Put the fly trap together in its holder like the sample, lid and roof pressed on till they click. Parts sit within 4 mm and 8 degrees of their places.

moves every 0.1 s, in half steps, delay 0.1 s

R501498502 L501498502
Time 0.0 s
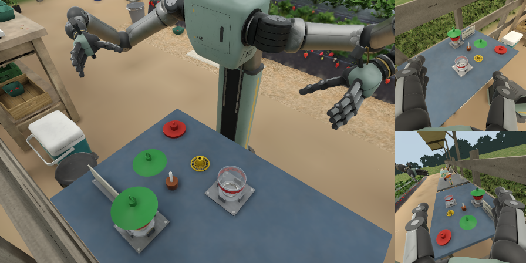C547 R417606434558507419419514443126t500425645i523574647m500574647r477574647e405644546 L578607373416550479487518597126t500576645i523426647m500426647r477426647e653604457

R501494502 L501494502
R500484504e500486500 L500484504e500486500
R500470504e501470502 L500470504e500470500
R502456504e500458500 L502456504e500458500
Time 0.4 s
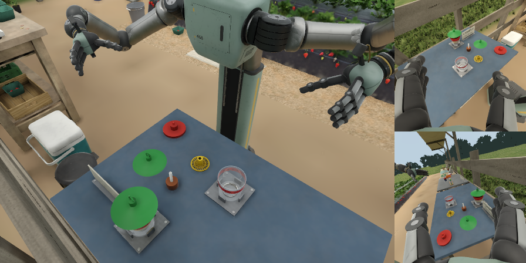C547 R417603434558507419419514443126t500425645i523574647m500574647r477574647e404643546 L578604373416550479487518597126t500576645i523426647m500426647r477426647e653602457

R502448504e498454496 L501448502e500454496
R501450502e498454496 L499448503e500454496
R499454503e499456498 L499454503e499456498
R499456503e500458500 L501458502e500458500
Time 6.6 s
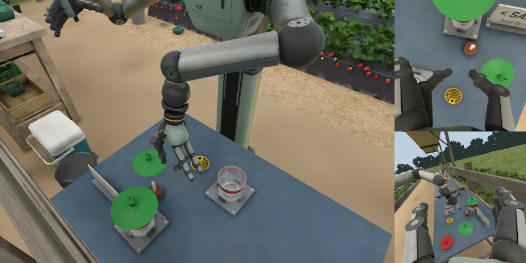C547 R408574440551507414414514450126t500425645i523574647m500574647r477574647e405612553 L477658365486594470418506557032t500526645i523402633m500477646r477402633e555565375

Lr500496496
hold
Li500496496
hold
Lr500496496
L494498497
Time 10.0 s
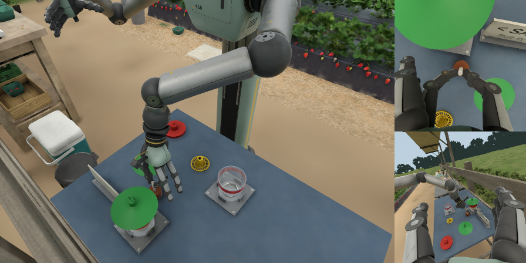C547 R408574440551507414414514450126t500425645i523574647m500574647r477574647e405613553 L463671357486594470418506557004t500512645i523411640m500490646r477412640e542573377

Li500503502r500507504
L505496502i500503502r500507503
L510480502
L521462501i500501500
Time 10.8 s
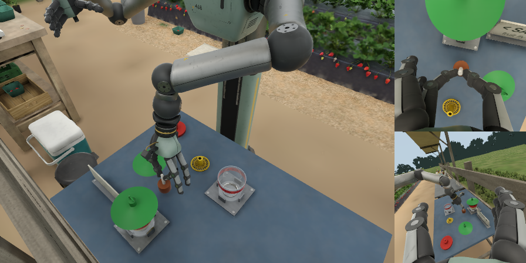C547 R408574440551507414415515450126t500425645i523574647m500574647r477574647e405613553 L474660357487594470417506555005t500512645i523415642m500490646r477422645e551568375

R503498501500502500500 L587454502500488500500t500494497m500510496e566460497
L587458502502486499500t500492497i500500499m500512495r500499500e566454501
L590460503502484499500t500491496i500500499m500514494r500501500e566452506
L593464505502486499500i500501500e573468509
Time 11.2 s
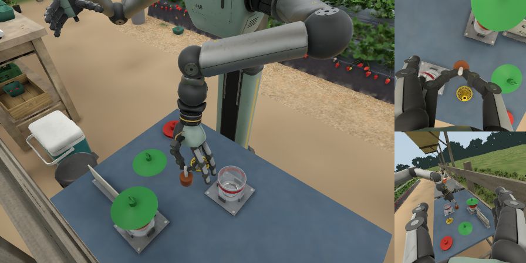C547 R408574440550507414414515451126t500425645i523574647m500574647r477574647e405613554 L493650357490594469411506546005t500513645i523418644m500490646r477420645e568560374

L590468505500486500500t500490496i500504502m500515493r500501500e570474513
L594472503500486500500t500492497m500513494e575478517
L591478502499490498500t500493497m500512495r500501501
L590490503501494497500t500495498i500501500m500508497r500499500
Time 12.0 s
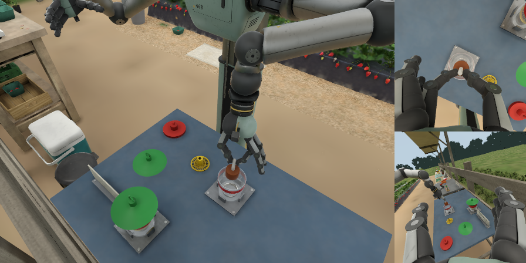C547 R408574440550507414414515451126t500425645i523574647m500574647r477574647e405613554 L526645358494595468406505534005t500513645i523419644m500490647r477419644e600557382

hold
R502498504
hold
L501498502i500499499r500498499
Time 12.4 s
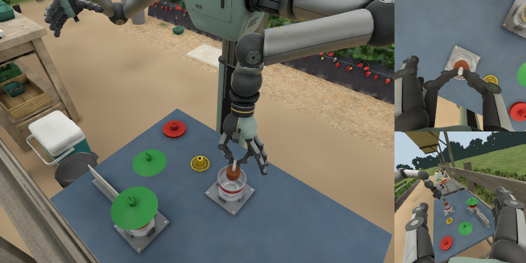C547 R408574440550507414414515451126t500425645i523574647m500574647r477574647e405612553 L526646358494595468406506535005t500513645i523416643m500490647r477417643e601558382

L501508502
L500524504499500498500
L501542506
L500556504
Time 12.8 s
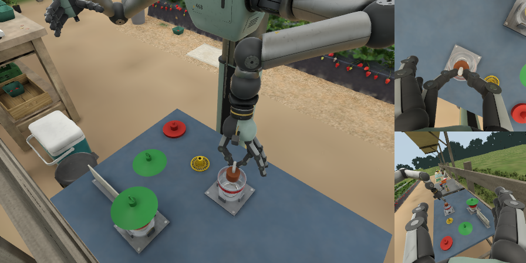C547 R408574440550507414414515451126t500425645i523574647m500574647r477574647e405613554 L526649358495595468406506535005t500513645i523416642m500490647r477416642e600558381

L501562502
L502560504i500501500m500509496e479514491
L502548504t500494498i500502501m500511496r500502501
L501534502498500501500t500492497i500504502m500512495r500504502
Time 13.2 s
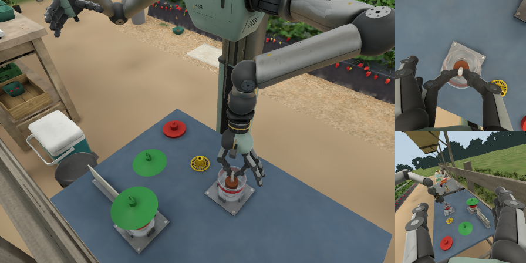C547 R408574440550507414414515451126t500425645i523574647m500574647r477574647e405612554 L526663359495595468406507534005t500513645i523416642m500490647r477416642e597562380

L502526504t500494498i500504502m500511496
L501518502t500495498i500502501m500508497
L501510502500500500500t500497499i500499500m500504498r500499500
Lt500499500i500498499m500501500r500498499
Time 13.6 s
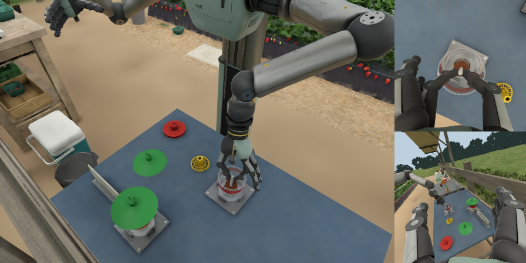C547 R408574440550507414414515451126t500425645i523574647m500574647r477574647e405612554 L526668359495594468406507534005t500513645i523419644m500490647r477419644e595564379

Lt500501500m500499500
L501496502
Lt500501499m500499499
Lt500502499
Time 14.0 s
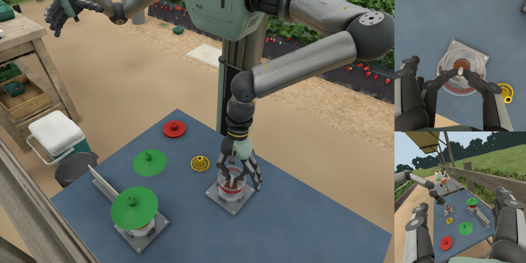C547 R408574440550507414414515451126t500425645i523574647m500574647r477574647e405612554 L526668359495594468406507534008t500514645i523418643m500488647r477417643e595564379

Lt500505500m500496500
Lt500504500
Lt500502500i500493496r500494496
L503486501i500488493m500498500r500487492
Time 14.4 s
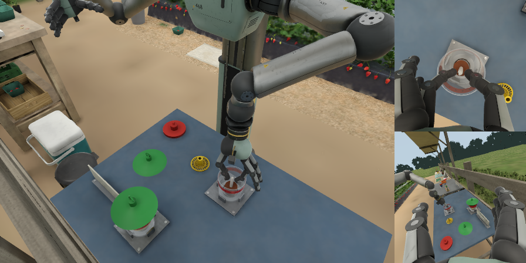C547 R408574440550507414414515451126t500425645i523574647m500574647r477574647e405612554 L526668359495594468406507534015t500518645i523417643m500485647r477417643e595564379

L503466501i500487492r500485490
L496456509t500503500i500489492m500497500r500487491
L486464521502498499500t500506500i500491493m500494500r500492493
L468476537505496497500t500510500i500493494m500491500r500495496
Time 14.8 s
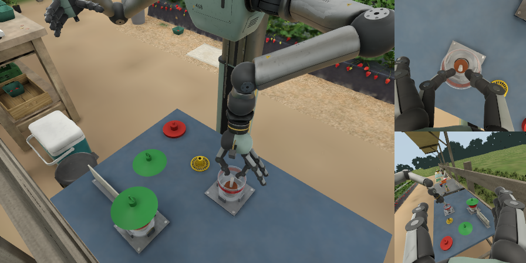C547 R408574440550507414414515451126t500425645i523574647m500574647r477574647e405612554 L525662360495595468406507534018t500519645i523404634m500483647r477402633e596563379

L450490555509494495500t500511500m500489500
L439500568513492495500t500509500r500498498
L435506575515490494500
L435514575513492495500
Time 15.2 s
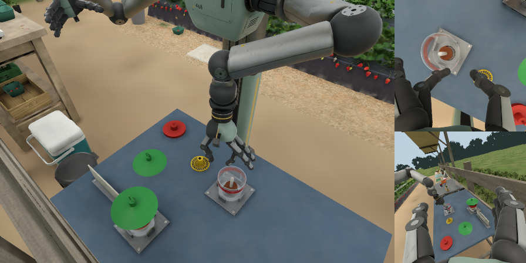C547 R408574440550507414414515451126t500425645i523574647m500574647r477574647e405612554 L514660372499597475405507530039t500529645i523398629m500472647r477398630e582560376

L440526572512492496500i500499500
L452534559510494497500
L469536539
L484528522
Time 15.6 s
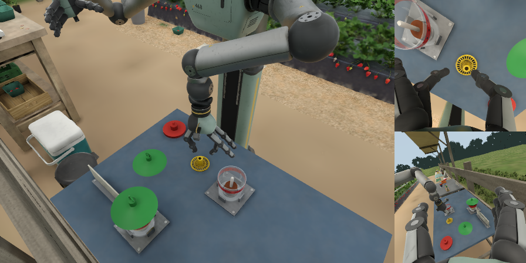C547 R408574440550507414414515451126t500425645i523574647m500574647r477574647e405612554 L502667386504598482404508526042t500531645i523397629m500471647r477398629e562562374

L497512508
hold
hold
hold
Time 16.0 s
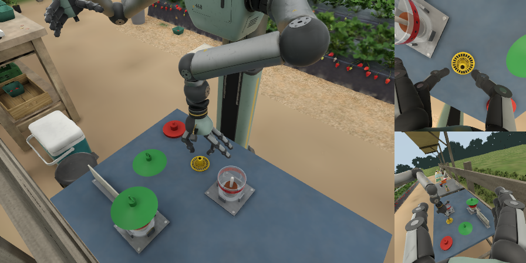C547 R408574440550507414414515451126t500425645i523574647m500574647r477574647e405612554 L501669388504598483404508526042t500531645i523397629m500471647r477398629e558564374

L499514503t500498500m500503499
L500530504t500495499i500502502m500509498r500502502
L500538504t500497500i500501500m500504500r500499500e482518500
L502538504t500495500m500503500
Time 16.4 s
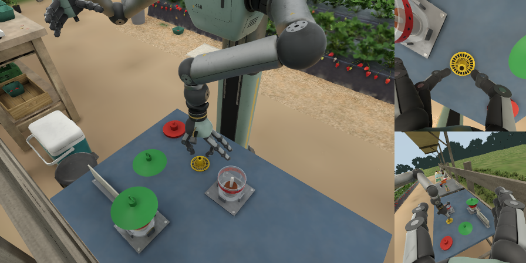C547 R408574440550507414414515451126t500425645i523574647m500574647r477574647e405612554 L501674388504598483404508526036t500529645i523398630m500476646r477398629e557566374

L504528503t500498500m500502500r500500501
L503518501t500494499i500501500m500508498r500505504
L503510501t500498500i500496496m500502500r500501500
L503504501t500496500m500503501
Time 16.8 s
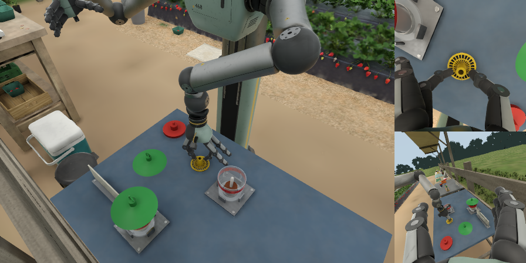C547 R408574440550507414414515451126t500425645i523574647m500574647r477574647e405612554 L501680388503598483404508526027t500525644i523403634m500480645r477401632e555570375

Lt500496500m500502501
Lm500503501
Lt500496500m500505500
Lt500496500m500505500
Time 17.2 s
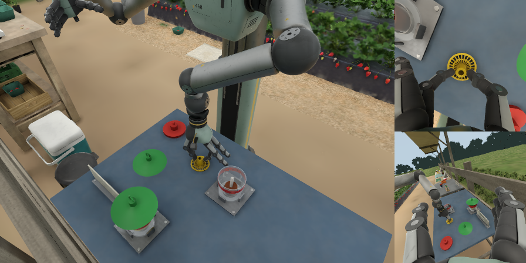C547 R408574440550507414414515451126t500425645i523574647m500574647r477574647e405612554 L501680388503598483404508526021t500521644i523402633m500482647r477402633e555570375

Lm500505500
Lt500501500m500502499
Lt500498499i500496497m500506497r500496497
Lt500494498i500499499m500511495r500499499
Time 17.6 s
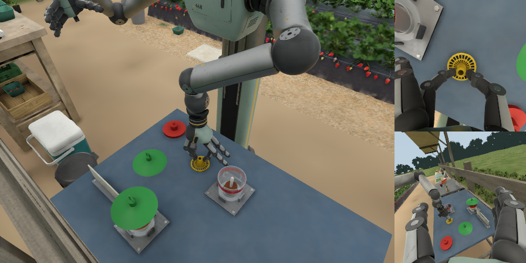C547 R408574440550507414414515451126t500425645i523574647m500574647r477574647e405612554 L501680388503598483404508526018t500520645i523402633m500485647r477402633e555570375

Lt500492497i500504503m500512495r500503503
Lt500492497i500507505r500507505
L503496501i500506505r500506505
L503478501i500507505r500507505
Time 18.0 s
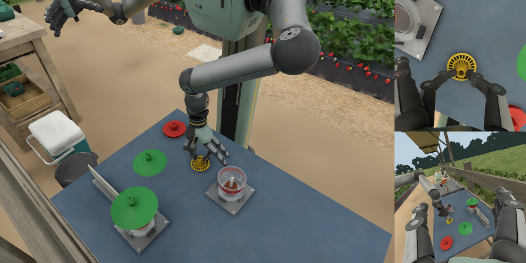C547 R408574440550507414414515451126t500425645i523574647m500574647r477574647e405612554 L501680388503598483404508526015t500519644i523405636m500486646r477405636e555570375

L505454497i500507504r500507504
L514428488500502500500
L524414476500504500500i500505503r500505503e543436500
L536416461500506500500i500507504r500507504e558428503
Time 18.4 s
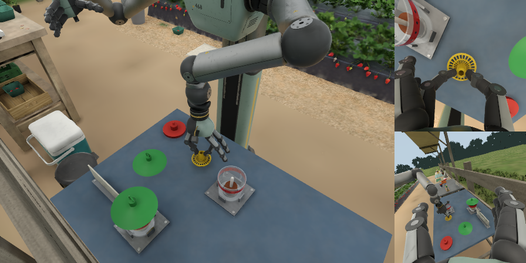C547 R408574440550507414414515451126t500425645i523574647m500574647r477574647e405612554 L502668386503598483404508527015t500519644i523413640m500486646r477413640e559565374

L546424446500508500500e573446507
L557442436502508499500
L564460428502508499500
L566474423500506500500
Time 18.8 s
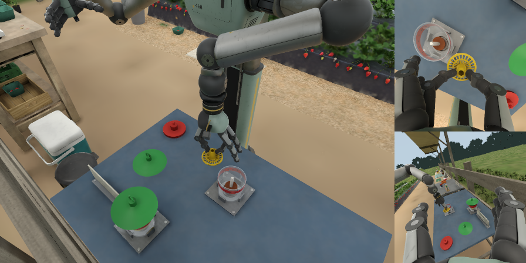C547 R408574440550507414414515451126t500425645i523574647m500574647r477574647e405613554 L513654374502599483406507532015t500519644i523419644m500486646r477419644e575554376

L565490425500506500500i500502501r500502501
L551508442
L534518462
L518514482497500499500
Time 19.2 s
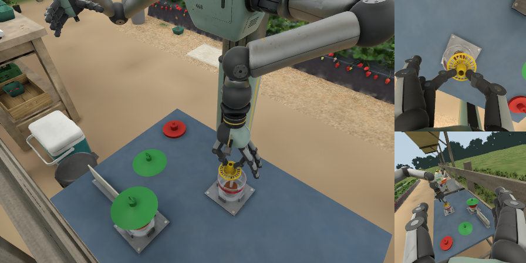C547 R409574440550507414414515451126t500425645i523574647m500574647r477574647e405613554 L525653360501599484407507536015t500519644i523420645m500486646r477420645e591556379

hold
hold
hold
hold
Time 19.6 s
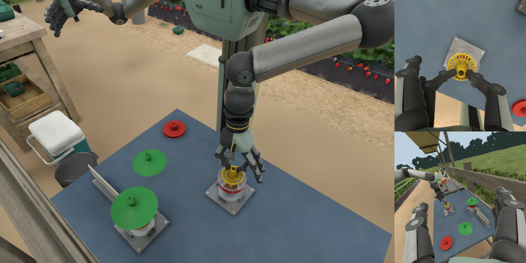C547 R408574440550507414414515451126t500425645i523574647m500574647r477574647e405612554 L526655358501598483407508535015t500519644i523421645m500486646r477421645e593557379

hold
hold
L499500503
hold
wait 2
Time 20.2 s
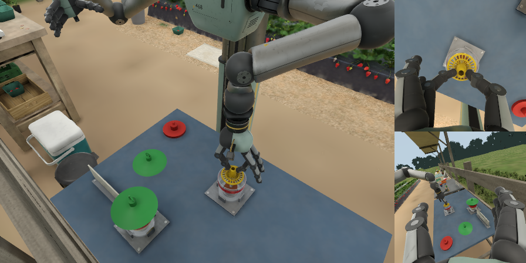C547 R408574440550507414414515451126t500425645i523574647m500574647r477574647e405613554 L526655358501598483407508535015t500519644i523421645m500486646r477421645e593557379

L503506501501500502500
L504512500
L504516500501500502500e497500499
L502518499
L500524500
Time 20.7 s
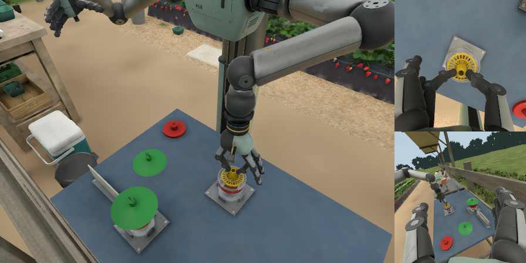C547 R408574440550507414414515451126t500425645i523574647m500574647r477574647e405613554 L526657358501599483407507535015t500519644i523421645m500486646r477421645e593558379

L502532504t500492498m500510497
L501538502
L501538502
L501530502e491522496
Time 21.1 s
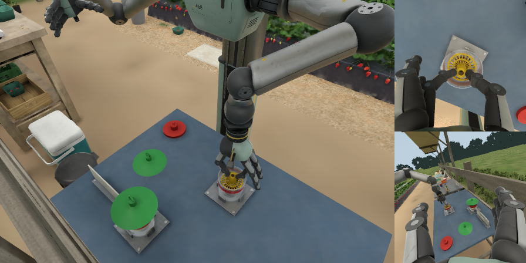C547 R408574440550507414414515451126t500425645i523574647m500574647r477574647e405613553 L526665358501599483407506536015t500519644i523421645m500486646r477421645e591560378

L502520504t500495498m500509497e496522497
L503508501t500498499m500503499
Lt500501500m500500499
Lm500499500
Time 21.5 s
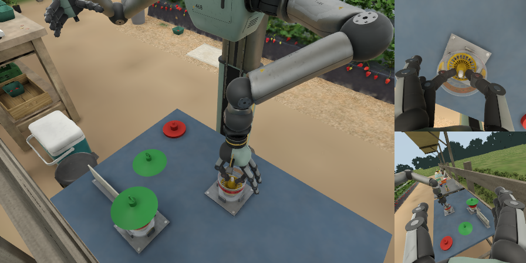C547 R408574440550507414414515451126t500425645i523574647m500574647r477574647e405613553 L526670358500599483407506536016t500519644i523421645m500485647r477421645e591564378

Lt500501500m500499500
Lt500501500m500499500
Lt500501500m500499500
Lt500501500m500499500
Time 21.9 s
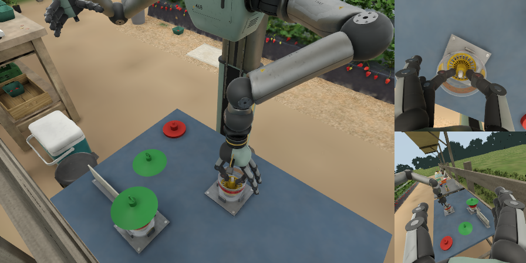C547 R408574440550507414414515451126t500425645i523574647m500574647r477574647e405613554 L526669358500599483407506536019t500520644i523421645m500484647r477421645e591564378

hold
Lm500498500
L501494502t500499500
L502472504t500498500
